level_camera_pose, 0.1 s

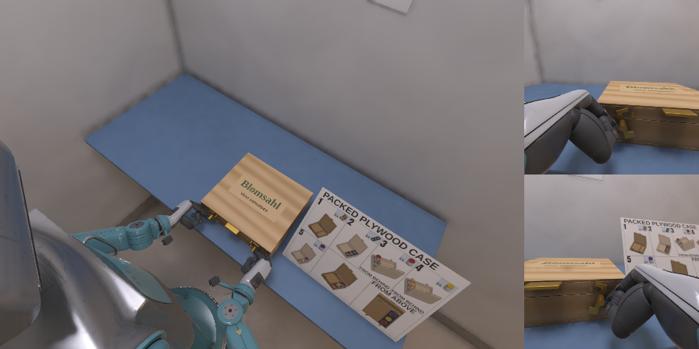R 27 871 252, -8 68 73, 87 -31 39, 0, tips 21 44 80, 17 48 124, 6 43 75. L -147 871 377, 74 67 3, -17 24 -96, 0, tips 21 -44 80, 17 -48 125, 6 -43 74. Base. Camera 922, 5 84 54, 100 -6 0
R507718313492568573587469539000t500500500i500500500m500500500 L463718344574567503483524404000t500500500i500500500m500500500 B500500500

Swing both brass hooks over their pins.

R505716314492568573587469539000i500501500 L465716343574567503483524404000t499500501i500501500m500500501
